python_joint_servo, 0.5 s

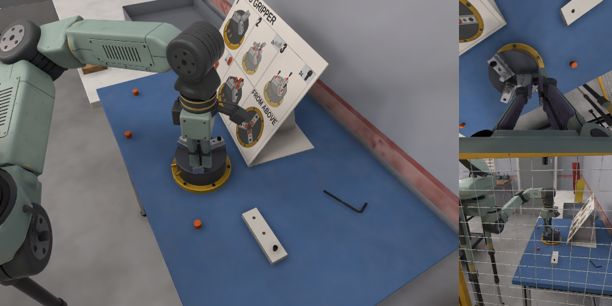R joints -74 106 65 122 63 101 -19, 582 58 103, 0 0 -100, -56 -83 0, 9. Torso joints 591. Camera 419 -334 601, 33 57 -75, 88 -47 4
arm.servo_j([-1.298, 1.844, 1.139, 2.123, 1.102, 1.771, -0.335])
arm.gripper.move(0.009)
torso.move(0.591)

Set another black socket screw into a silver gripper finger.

arm.servo_j([-1.302, 1.835, 1.129, 2.147, 1.098, 1.776, 0.844])
arm.gripper.move(0.006)
